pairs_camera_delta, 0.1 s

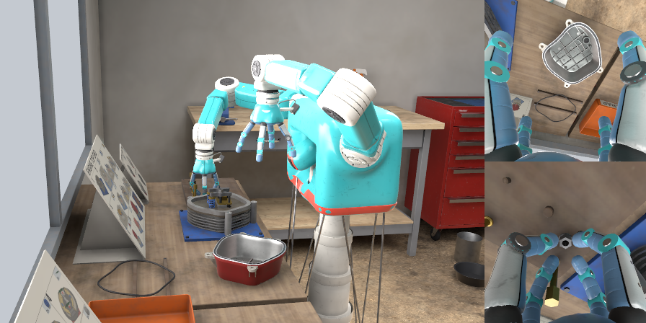R -134 109 1857, -2 96 27, 8 27 -96, 26, tips 0 -19 123, 20 0 123, 0 20 123, -19 0 123. L 62 -28 1362, -2 97 26, 96 9 -25, 126, tips 0 73 123, 73 0 123, 0 -73 123, -73 0 123. Base. Camera 1469, 3 -96 -26

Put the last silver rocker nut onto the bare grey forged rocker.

R: position x=+0 y=+5 z=+3 rotation rx=+0.0 ry=-0.8 rz=-0.3 grip=+1 thumb thumb_x=+0 thumb_y=+0 thumb_z=+0 index index_x=-1 index_y=+0 index_z=+0 middle middle_x=+0 middle_y=+1 middle_z=+0 ring ring_x=-1 ring_y=+0 ring_z=+0 | L: position x=+0 y=+0 z=+0 | base forward=+0 left=+0 turn_left=+0.0
